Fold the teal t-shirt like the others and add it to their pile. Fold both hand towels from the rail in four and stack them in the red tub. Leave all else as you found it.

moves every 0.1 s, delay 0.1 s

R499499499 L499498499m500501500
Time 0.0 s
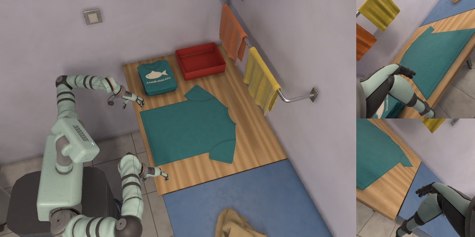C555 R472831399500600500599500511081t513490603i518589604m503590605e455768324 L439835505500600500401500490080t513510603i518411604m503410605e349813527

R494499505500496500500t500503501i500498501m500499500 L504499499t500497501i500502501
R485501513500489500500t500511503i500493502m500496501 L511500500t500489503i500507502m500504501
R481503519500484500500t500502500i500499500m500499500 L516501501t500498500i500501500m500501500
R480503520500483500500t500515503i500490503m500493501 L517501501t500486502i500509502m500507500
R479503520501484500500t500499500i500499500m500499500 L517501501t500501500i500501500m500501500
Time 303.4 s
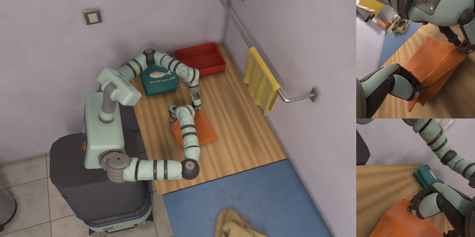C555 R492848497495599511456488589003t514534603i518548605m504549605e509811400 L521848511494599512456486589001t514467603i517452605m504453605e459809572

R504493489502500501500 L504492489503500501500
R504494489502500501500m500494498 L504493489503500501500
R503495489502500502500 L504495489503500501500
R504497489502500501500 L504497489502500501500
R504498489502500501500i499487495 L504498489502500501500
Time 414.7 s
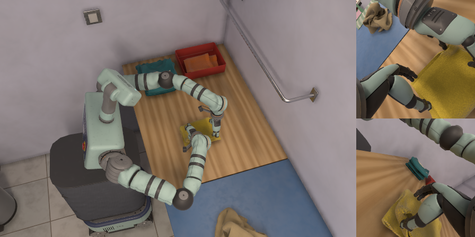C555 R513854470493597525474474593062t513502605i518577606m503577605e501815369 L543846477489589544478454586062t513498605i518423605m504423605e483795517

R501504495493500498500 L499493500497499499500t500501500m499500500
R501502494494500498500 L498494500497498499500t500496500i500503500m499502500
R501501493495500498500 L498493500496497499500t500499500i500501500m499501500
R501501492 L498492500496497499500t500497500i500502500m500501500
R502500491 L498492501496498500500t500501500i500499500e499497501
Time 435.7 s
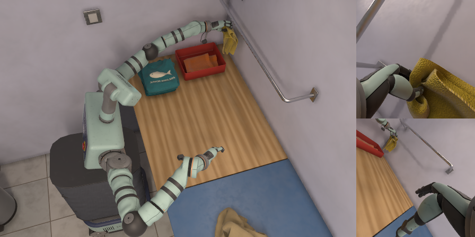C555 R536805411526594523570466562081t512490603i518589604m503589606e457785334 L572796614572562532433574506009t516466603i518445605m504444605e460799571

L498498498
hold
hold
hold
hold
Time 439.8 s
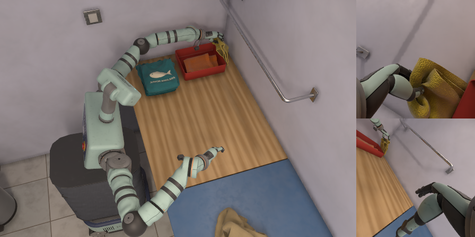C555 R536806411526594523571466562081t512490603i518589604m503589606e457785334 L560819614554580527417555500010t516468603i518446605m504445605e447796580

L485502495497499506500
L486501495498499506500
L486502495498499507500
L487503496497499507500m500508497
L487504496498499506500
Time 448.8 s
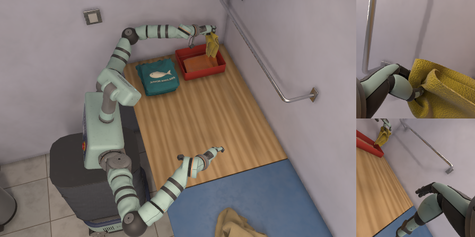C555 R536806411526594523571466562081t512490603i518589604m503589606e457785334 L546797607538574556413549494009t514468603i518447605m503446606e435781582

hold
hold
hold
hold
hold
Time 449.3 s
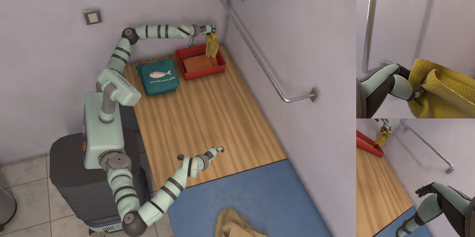C555 R536806411526594523571466562081t512490603i518589604m503589606e457785334 L546797607538574556413549494009t514468603i518447605m503446606e435781582

hold
hold
hold
hold
hold
hold
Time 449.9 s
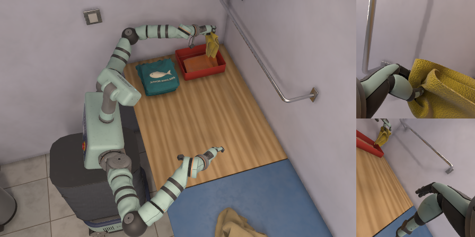C555 R536806411526594523571466562081t512490603i518589604m503589606e457785334 L546797607538574556413549494009t514468603i518447605m503446606e435781582

hold
hold
hold
L507495499499501498500
L515492499499502496500
L518492499499502494500
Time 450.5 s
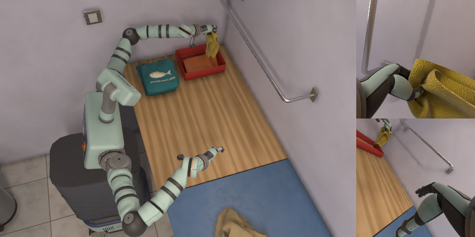C555 R536805411526594523571466562081t512490603i518589604m503589606e457785334 L548796607540574555414551495009t514468603i518447605m503446606e436781581

L517493500498502494500
L516494500498503494500
L515495499499503494500
L514495500499502494500
L514496500498502494500
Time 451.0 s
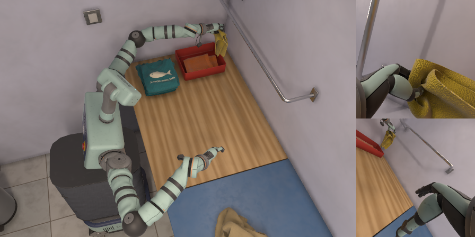C555 R536806411526594523571466562081t512490603i518589604m503589606e457785334 L559794607550571550419559496009t514468603i518447605m503446606e444782578

L514498500498503494500
L514499501499503495500
L515500501499502495500e519504489
L515500501499502495500
L514501500500502495500
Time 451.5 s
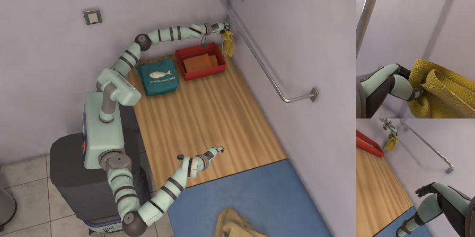C555 R536805411526594523571466562081t512490603i518589604m503589606e457785334 L568794607558567545425566498009t514467603i518447605m503446606e451785574

L513503500499502495500
L510504500499502496500
L507504501500502496500
L503505500500502496500
L500506499499501497500
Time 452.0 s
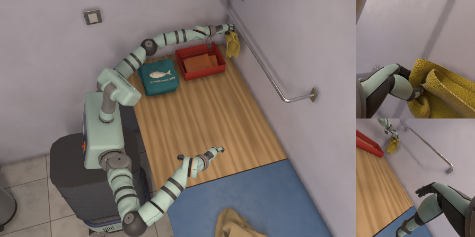C555 R536806411526594523571466562081t512490603i518589604m503589606e457785334 L575797608565564542430572500008t514467603i518447605m503445606e459788569

L498511499
L498515499
L498518500
L498519499
L497518499500500500500
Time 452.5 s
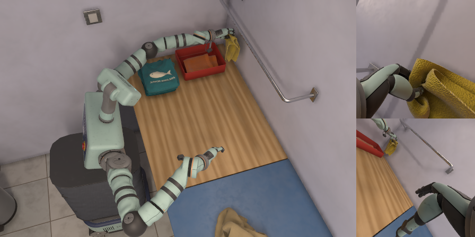C555 R536806411526594523571466562081t512490603i518589604m503589606e457785334 L575805608566563541431573499008t514467603i518447605m503445606e459796571

L497517499
L497513499500501501500
L498509499499501502500
L496505498499500503500
L494504497499500504500
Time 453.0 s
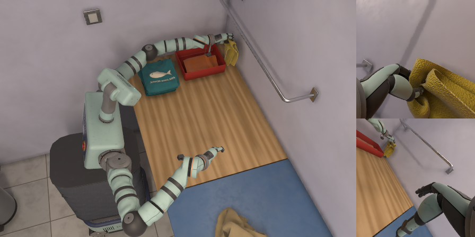C555 R536806411526594523571466562081t512490603i518589604m503589606e457785334 L575813608564565540429570499009t514467603i518447605m503445606e459801572

L491502497499500504500
L487502497498500505500
L485502496498500505500
L484502495498500505500
L483501495498500505500
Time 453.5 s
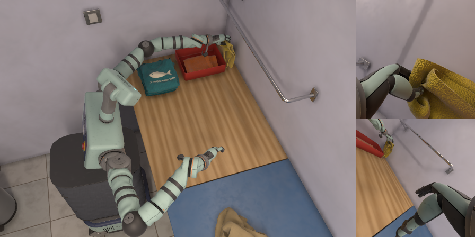C555 R536806411526594523571466562081t512490603i518589604m503589606e457785334 L570816607558572538423564497009t514468603i518447605m503446606e454797575

L483500496499500505500
L486499499501499504500
L490499503502498503500
L492500504502497503500
L492500505503497503500
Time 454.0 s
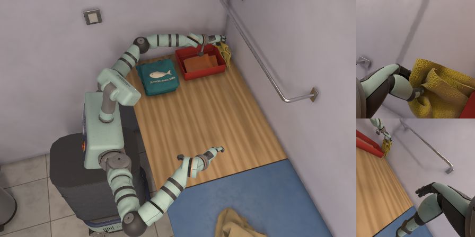C555 R536806411526594523571466562081t512490603i518589604m503589606e457785334 L563817607552576540418558496009t515468604i518447605m503446605e448794579

L492499505503498503500
L492499505503498503500
L492500506503497503500
L492500506503497503500
L492500506503497503500
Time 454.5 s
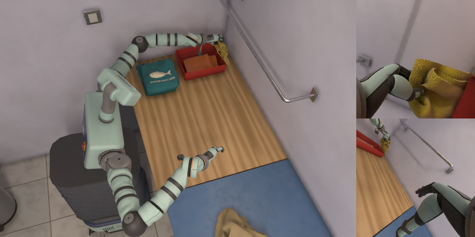C555 R536806411526594523571466562081t512490603i518589604m503589606e457785334 L559818611545576547415553495009t515468604i518448605m503446605e446793580

L492500506503498503500
L492500506503498503500
L492500506504498502500
L492500506504498502500
L492500506503497503500
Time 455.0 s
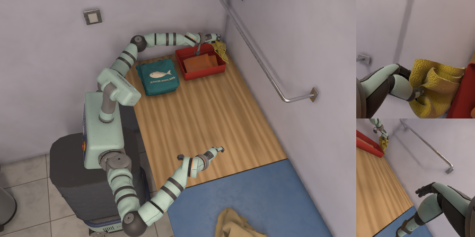C555 R536806411526594523571466562081t512490603i518589604m503589606e457785334 L555819615539575553413549495009t515469604i518448605m503446605e444793581

L492500506503497503500
L493500505503498502500
L495500503
hold
hold
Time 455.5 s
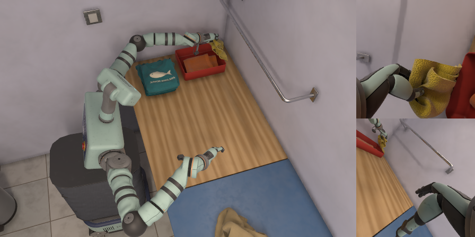C555 R536806411526594523571466562081t512490603i518589604m503589606e457785334 L552820618534574558411546494009t515469604i518448605m503446605e443793582

hold
L496499498500500501500
L492501498500500503500
L491502497499500503500e498495500
L491502497499500503500
L491502497499500503500
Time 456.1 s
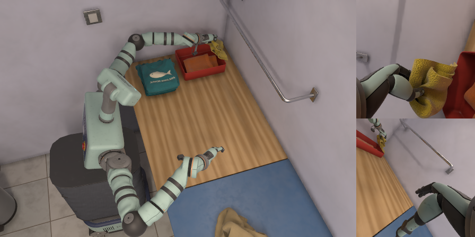C555 R536806411526594523571466562081t512490603i518589604m503589606e457785334 L550821617532576557410543494009t515469604i518448605m503447605e441791582

L491502497499500503500
L491503497499500503500
L490503497499500503500
L490504496498500504500
L490504496497500504500
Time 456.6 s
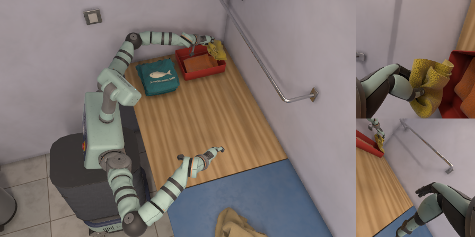C555 R536806411526594523571466562081t512490603i518589604m503589606e457785334 L545824615528578556408537493009t515469604i518448604m503447605e438790583

L490505496497500504500
L490506496498500503500
L490506495498500503500
L490506495497500504500
L491506495497501504500
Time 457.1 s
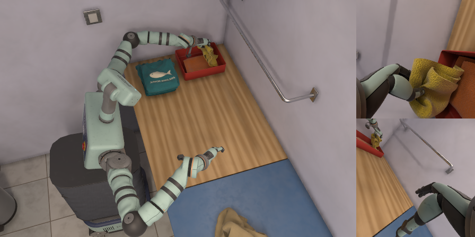C555 R536806411526594523571466562081t512490603i518589604m503589606e457785334 L540828613522582552405531492009t515470604i518448604m503447605e435790585

L491506496497501504500
L491506496497500504500
L491506496497500503500
L491507496496501503500
L492508496496501504500
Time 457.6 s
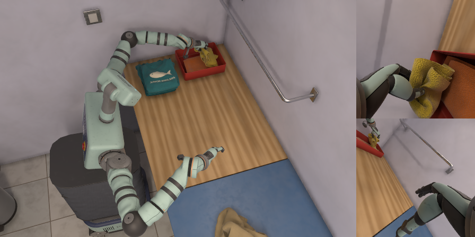C555 R536806411526594523571466562081t512490603i518589604m503589606e458785334 L535832611517587547403524491009t516470604i518449604m503448604e432789585

L492508497497500504500
L492507497497500503500
L495503497
L498499499499500501500
L499498499
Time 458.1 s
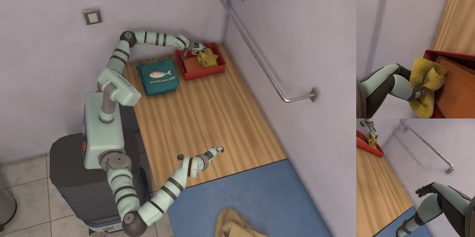C555 R536806411526594523571466562081t512490603i518589604m503589606e458785334 L532836610513590542402519491009t516470604i518449604m503448604e430790586

L499498499
hold
hold
L500493500499500498500
L502486501497500497500
L504483502495500496500
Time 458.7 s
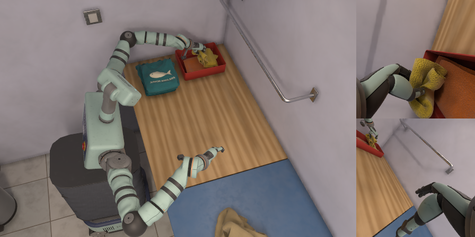C555 R536806411526594523571466562081t512490603i518589604m503589606e458785334 L533836610514590542402519491009t516470604i518449604m503448604e430790586

L505482501495501496500
L504482501495501496500
L503482501495500496500
L503482501496500496500
L504482500496500496500
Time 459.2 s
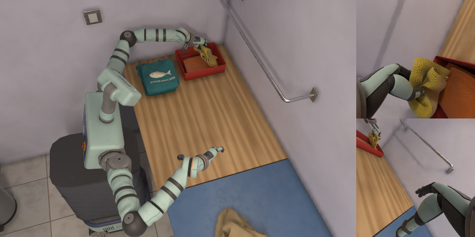C555 R536806411526594523571466562081t512490603i518589604m503589606e458785334 L536827610521592533404525489009t516470604i518449604m503448604e431789586

L504482500495501495500
L504481501494501495500
L503481501493502494500
L503480500493502494500e505497498
L503481500493502494500
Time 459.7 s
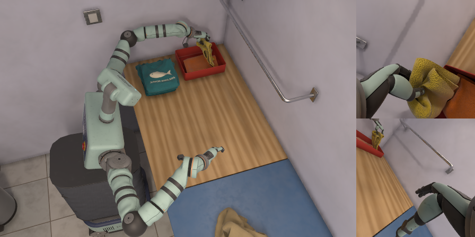C555 R536806411526594523571466562081t512490603i518589604m503589606e458785334 L539817611530593522406533488009t515470604i518448604m503448605e431788585

L503481499493502494500t500477490
L503483500493502494500
L503483500494502494500
L503484500494502495500
L502485500493502495500
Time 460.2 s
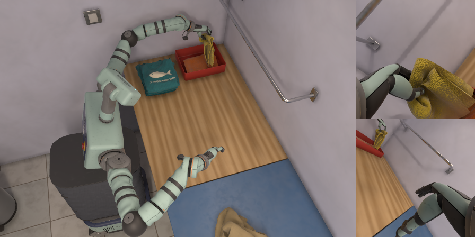C555 R536806411526594523571466562081t512490603i518589604m503589606e457785334 L541808611540591508410541487009t515469604i518448605m503447605e433788585

L502486501493503495500
L502486501494503495500
L502487500494502495500
L501487500494502495500
L501488501494503495500
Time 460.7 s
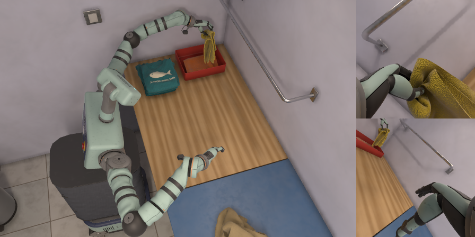C555 R536806412526594523571466562081t512490603i518589604m503589606e457785334 L544801611548587495413547485009t515469604i518448605m503447605e436789584

L501490501494503495500
L501493500495502496500
hold
hold
hold
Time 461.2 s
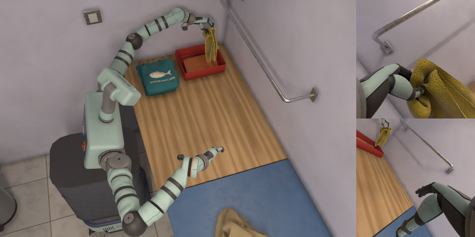C555 R536806412526594523571466562081t512490603i518589604m503589606e457785334 L545797611554583485416551484008t515468604i518447605m503447605e439791583

hold
hold
hold
L499497499
hold
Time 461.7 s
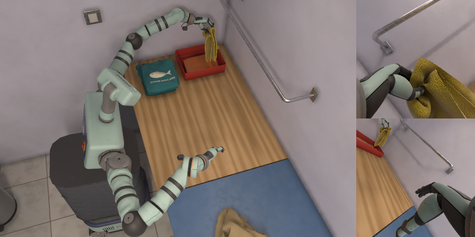C555 R536806411526594523571466562081t512490603i518589604m503589606e457785334 L545797611554583485416551484008t515468604i518447605m503447605e439791583

hold
hold
hold
hold
hold
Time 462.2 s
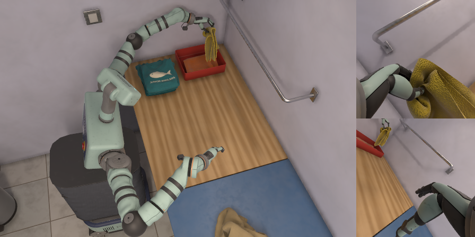C555 R536806411526594523571466562081t512490603i518589604m503589606e457785334 L545797611554583485416551484008t515468604i518447605m503447605e439791583

hold
hold
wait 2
L498494492502499501500
L498491485503499502500
L497489482503499502500
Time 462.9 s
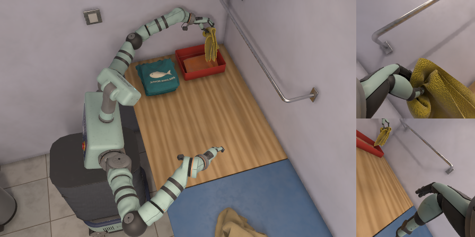C555 R536806412526594523571466562081t512490603i518589604m503589606e457785334 L545797610553584486415551484008t515468604i518448605m503447605e438790583

L496489482503499502500
L497490480503499502500
L497491479503499502500e495489498
L496491478503499502500
L496492478503499502500
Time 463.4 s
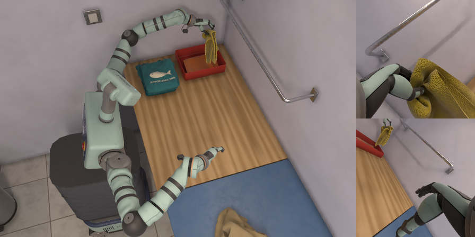C555 R536806412526594523571466562081t512490603i518589604m503589606e458785334 L544792600550587493414548486008t515469604i518448605m503447605e433785584

L496493476503499502500
L496494475503499502500
L495494475503500503500
L495495474502500503500
L495496471502499503500
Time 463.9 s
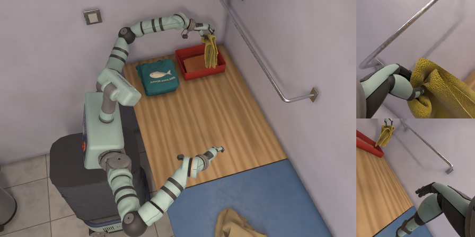C555 R536806411526594523571466562081t512490603i518589604m503589606e458785334 L542790587546589499412545487009t515469604i518448605m503447605e430781583

L495497469502499503500
L495497467503500503500
L494497465503500503500
L494496464502500504500e507489493
L493497464502500504500
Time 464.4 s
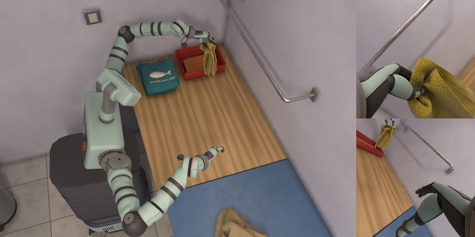C555 R536806411526594523571466562081t512490603i518589604m503589606e458785335 L539789570541591504410541488009t515469604i518448605m503447605e430777582

L493497463502500503500
L493497463502500503500
L492498464502500504500
L492498465502499504500
L491498465502499503500
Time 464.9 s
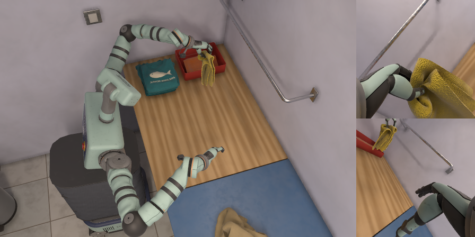C555 R536806411526594523571466562081t512490603i518589604m503589606e458785335 L535788550535594508407535489009t516469604i518448604m503447605e434772578

L490499464502500503500
L490500464501501504500e511487486
L490501464500500504500
L489502464501500503500
L488503464501500504500
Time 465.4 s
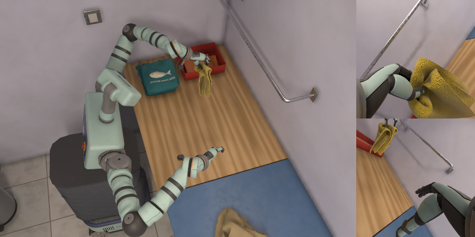C555 R536806411526594523571466562081t512490603i518589604m503589606e458785335 L530789530528595511405530489009t516469604i518448604m503448605e439765571

L488503465501500504500
L488503466501500503500
L488504469501500504500
L489504472500500504500
L490504476500500503500
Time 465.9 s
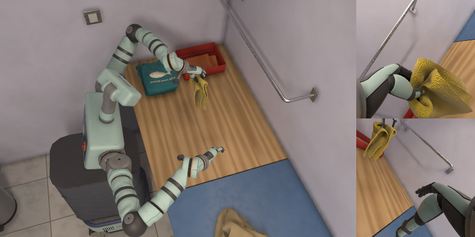C555 R536806411526594523571466562081t512490603i518589604m503589606e458785335 L524792511522597514403523489009t516470604i518449604m503448605e445759562

L490504478500500503500
L490505480500500503500
L490505482500500502500
L490506482500500502500
L491507483499500502500
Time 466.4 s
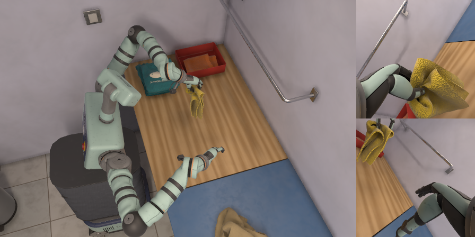C555 R536806411526594523571466562081t512490603i518589604m503589606e458785335 L519795499517597514402519489009t516470605i518449604m503448604e449755554

L492507484499500502500
L492507485500501503500
L491508487500501503500
L491509489499500502500t500476489
L492509491499500502500
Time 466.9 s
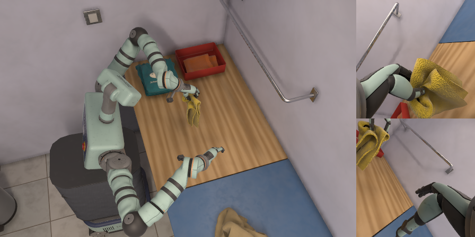C555 R536806411526594523571466562081t512490603i518589604m503589606e458785335 L515800490513598514402514489009t516470605i518449604m503448604e451753548

L493510493500500502500
L496512495500500502500
L498514497
L499515499499500501500
L500515499499500501500
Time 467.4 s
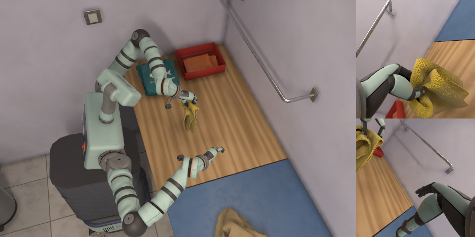C555 R536806411526594523571466562081t512490603i518589604m503589606e458785335 L512808485510599514401511489009t516470605i518449604m503448604e454753545

L499514499499500502500
L499513500
L499512501500500501500
L500512501500500501500
L502511501499500502500
